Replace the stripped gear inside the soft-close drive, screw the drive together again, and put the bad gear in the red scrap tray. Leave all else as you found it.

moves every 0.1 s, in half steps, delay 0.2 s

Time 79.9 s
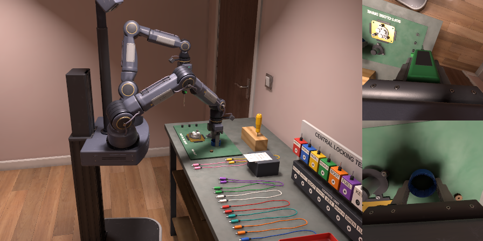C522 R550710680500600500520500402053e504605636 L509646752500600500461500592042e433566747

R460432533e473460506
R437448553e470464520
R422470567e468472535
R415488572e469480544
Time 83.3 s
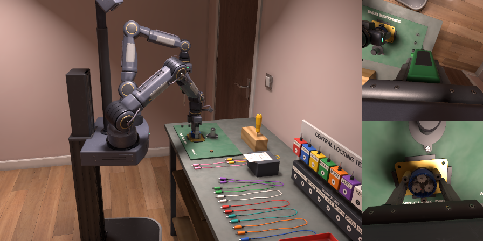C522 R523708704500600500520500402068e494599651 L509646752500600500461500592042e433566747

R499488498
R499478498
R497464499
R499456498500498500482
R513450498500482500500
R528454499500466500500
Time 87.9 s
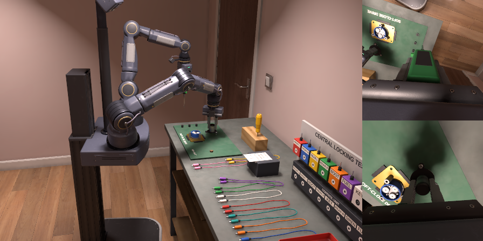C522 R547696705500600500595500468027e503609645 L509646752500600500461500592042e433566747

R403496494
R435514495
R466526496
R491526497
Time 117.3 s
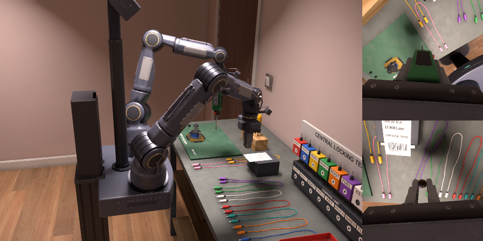C522 R574668586500600500537500407016e524579533 L546639643500600500453500412042e469566650

R530490388
R530498385
R529498386
R530498385
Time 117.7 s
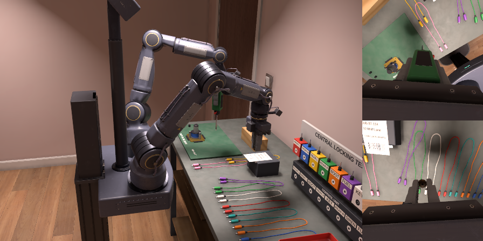C522 R580665564500600500537500407016e521577521 L546639643500600500453500412042e469566650

R530498388
R530500388
R530498385
R531498387
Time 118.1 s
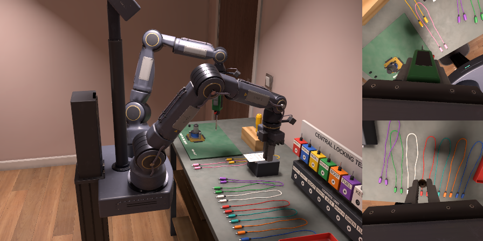C522 R586665544500600500537500407016e520578514 L546639643500600500453500412042e469566650

R530500388
R530508388
R530518388
R528536396
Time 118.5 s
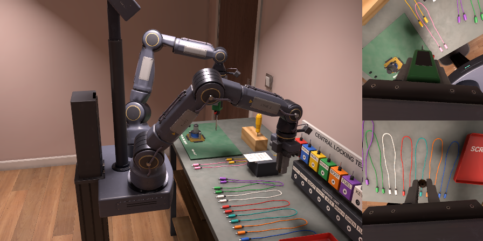C522 R594665518500600500537501407016e521581505 L546639643500600500453500412042e469566650

R525550403
R523566411
R524576415
R521580422
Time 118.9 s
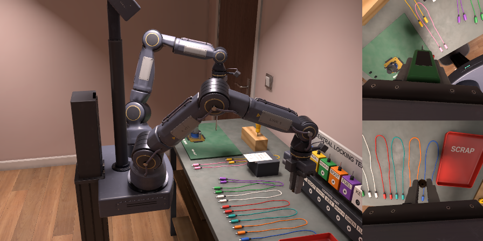C522 R599673500499600500537501407016e524586500 L546639643500600500453500412042e469566650

R520580420
R519576426
R519570430
R514552448
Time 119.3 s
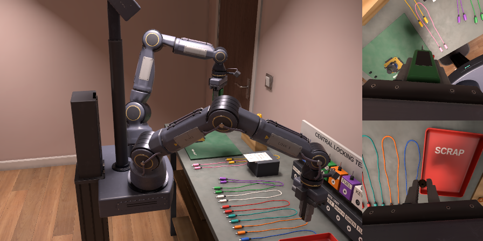C522 R604692481499600500537501407016e534601493 L546639643500600500453500412042e469566650

R508534464
R502516484
R499504496
hold
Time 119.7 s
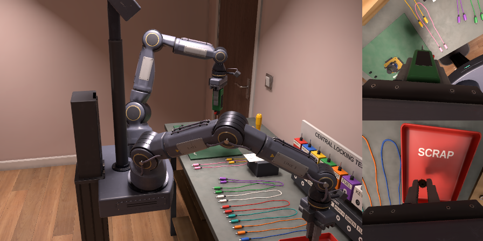C522 R607700473500600500537501407016e537609490 L546639643500600500453500412042e469566650

hold
R497498502
hold
R496502498
R494510494
R493524493
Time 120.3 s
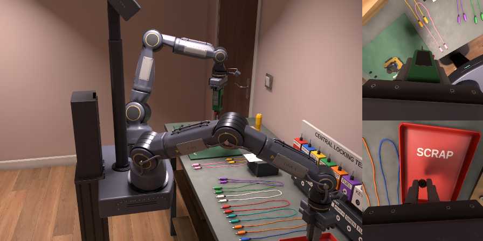C522 R607701473500600500537500407016e537610490 L546639643500600500453500412042e469566650

R493542497
R497550499
R497542499
R497526499
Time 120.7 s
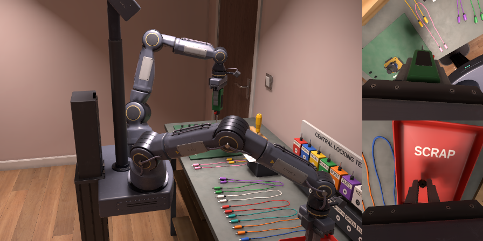C522 R606709472500600500537500407016e538614489 L546639643500600500453500412042e469566650

R498510501
R497504502499500498520
hold
R498496501500500500500
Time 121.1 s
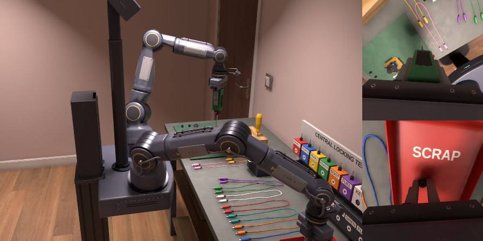C522 R606713472500600500536500407016e539616488 L546639643500600500453500412042e469566650

hold
hold
R497498502
hold
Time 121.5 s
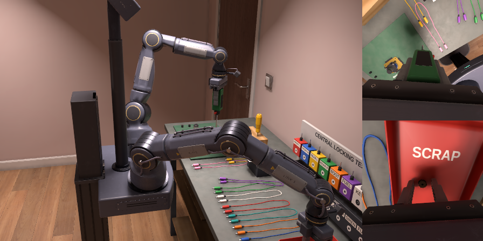C522 R606713472500600500536500407036e539616488 L546639643500600500453500412042e469566650

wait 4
R497496502
hold
hold
hold
R498488501
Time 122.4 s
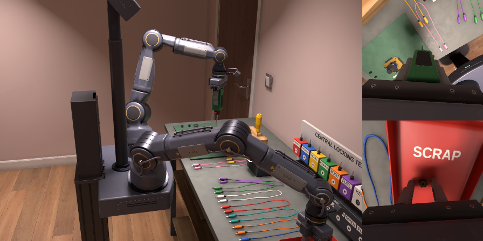C522 R606712472500600500536500407036e539615488 L546639643500600500453500412042e469566650

R498478501e494494494
R499464503
R496454501
R490430499
R483408496
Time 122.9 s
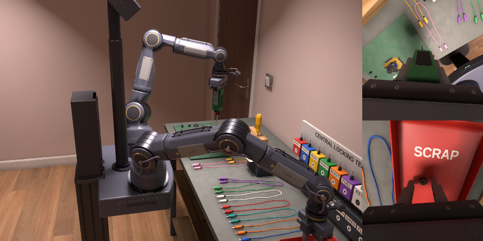C522 R606709472500600500536500407036e538614488 L546639643500600500453500412042e469566650

R471396492
R462396489
R458398487
R458398487
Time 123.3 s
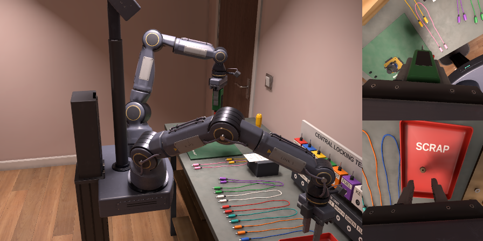C522 R603692471500600500537500407036e532603488 L546639643500600500453500412042e469566650

R460406490
R463412491
R472436494
R480454494
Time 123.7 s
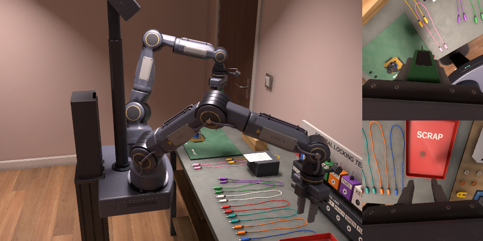C522 R595671468500600500536500407036e522591489 L546639643500600500453500412042e469566650

R489478498
hold
hold
hold
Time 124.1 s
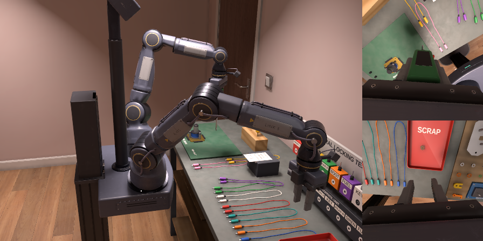C522 R591662467500600500537500407036e517586489 L546639643500600500453500412042e469566650

hold
B499501498
B496506490
B492512480
B487519468
R495494503 B483525458
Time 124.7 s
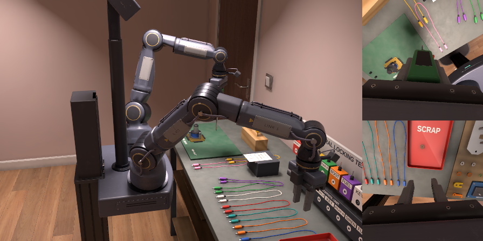C522 R588662465500600500535500406036e513586489 L547639642500600500451500413042e469566651

B480532447
B477537439
B475541432
B472546425
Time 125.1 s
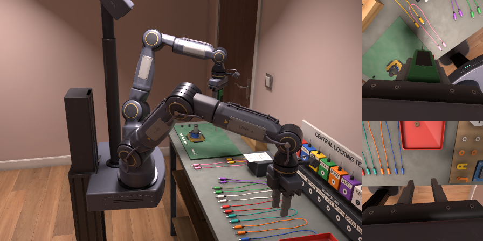C522 R564662458500600500523500403036e491586491 L545639638500600500441500419042e470566657

B471549420
B470550418
B470551416
B470551416
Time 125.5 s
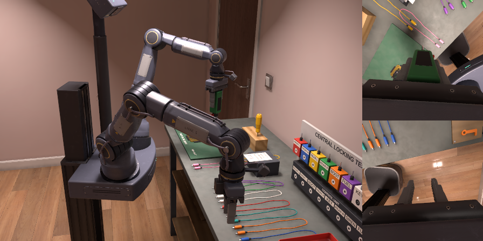C522 R522662452500600500501500400036e456586501 L542639632500600500425500434042e473566667

B470551416
B470550419
B472546425
B475542431
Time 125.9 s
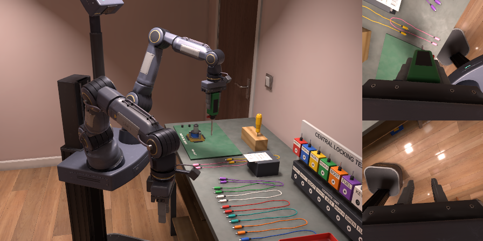C522 R475662456500600500478500403036e423586518 L537639626500600500411500454042e478566677

B477538436
B480532446
B483526457
B487520466
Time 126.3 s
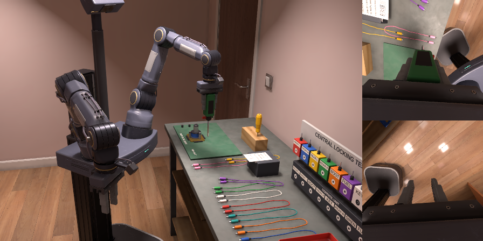C522 R443662466500600500461500408036e405587533 L533639623500600500405500470042e483566681

B491514477
B496506489
hold
hold
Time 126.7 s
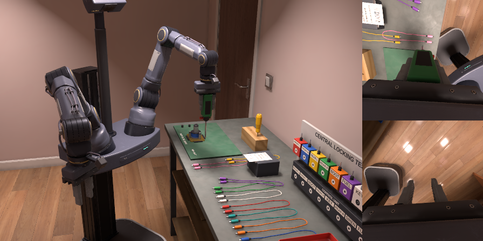C522 R424661475500600500452500412036e394587545 L531639622500600500402500480042e487566685

hold
hold
hold
hold
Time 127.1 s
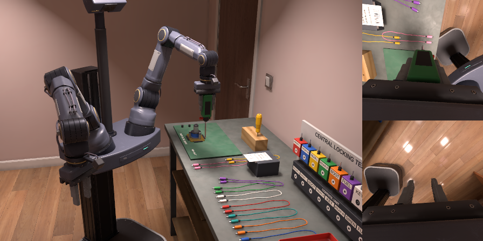C522 R423662474500600500451500413036e394586546 L530639621500600500402500480042e487566685

hold
L513498516
L528500532
L547500553
L560502566
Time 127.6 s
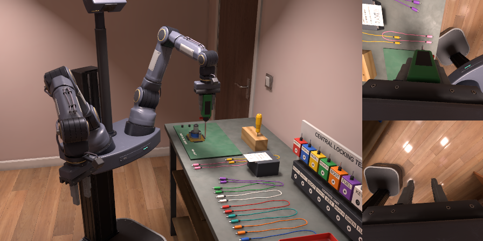C522 R423662475500600500451500413036e394586546 L532639623500600500402500480042e487566686

L569502577
L573502579
L577502581
L574504581
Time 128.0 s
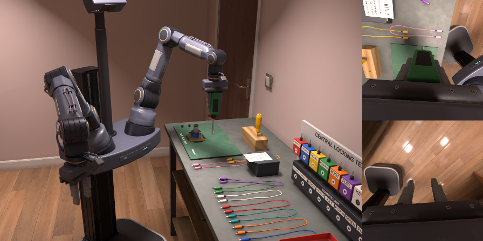C522 R423662475500600500451500413036e394586546 L544640636500600500402500480042e489567689

L574504581
L573504579
L578504583
L577504581
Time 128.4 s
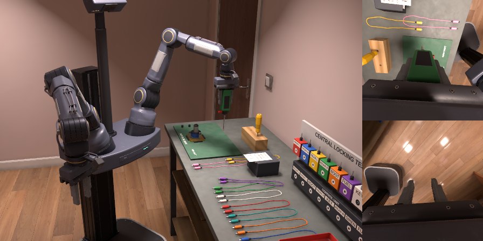C522 R424662475500600500451500413036e394586546 L558641650500600500402500480042e492568690

L574506581499498498500
L573510579
L573516579
L573520579
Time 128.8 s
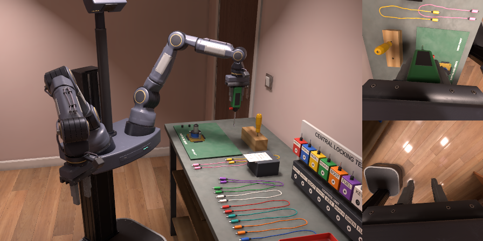C522 R424662475500600500451500413036e394586546 L576643668500600499402500479042e502574689

L573524579
L570528574
L566530572
L558528563
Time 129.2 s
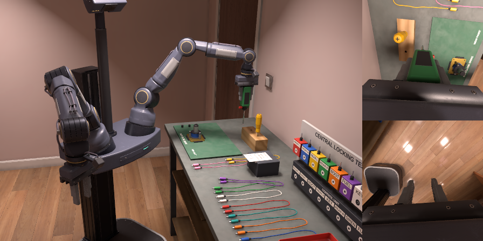C522 R424662475500600500451500413036e394586546 L591648684500600499402500479042e515583690

L542522547
L528516532
L513506516
hold
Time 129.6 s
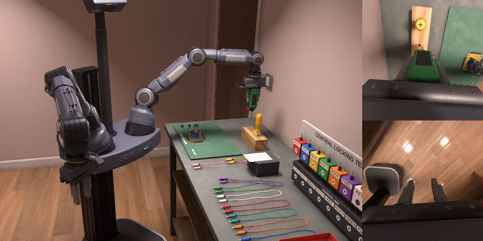C522 R424662475500600500451500413036e394586546 L601654695500600499402500479042e523592692

hold
hold
hold
L496512501
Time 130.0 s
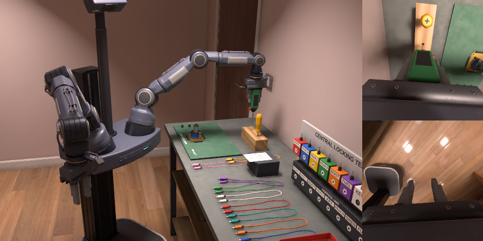C522 R424662475500600500451500413036e394586546 L603655697500600499402500479042e524594692

L496526501
L496534501
L497534502
L497538502
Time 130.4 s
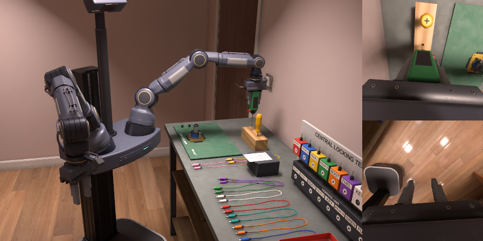C522 R424662475500600500451500413036e394586546 L603660697500600499402500479042e524594692

L497546502
L497552499
L498556501
L498544501
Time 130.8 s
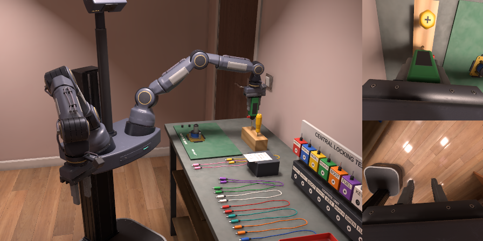C522 R424662475500600500451500413036e394586546 L603670697500600499402500479042e525596693

L497530502
L497510499
hold
L498496501
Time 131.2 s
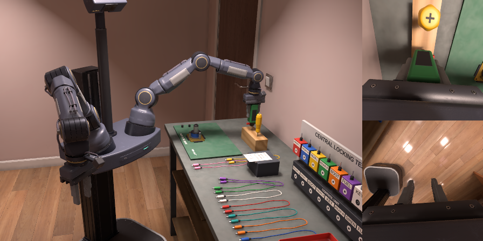C522 R424662475500600500451500413036e394586546 L603677697500600499402500479042e527598693

hold
L498498501500500500528
hold
hold
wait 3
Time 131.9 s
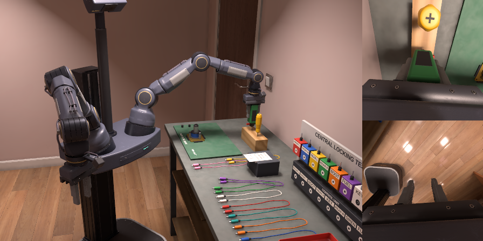C522 R424662475500600500451500413036e394586546 L603677697500600500402500479042e527598693

hold
hold
L498498501
L498486501
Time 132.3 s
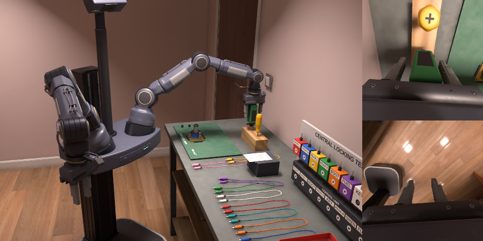C522 R424662475500600500451500413036e394586546 L603677697500600500402500479070e527598693

L498472501
L498452501
L498436501
L496424501
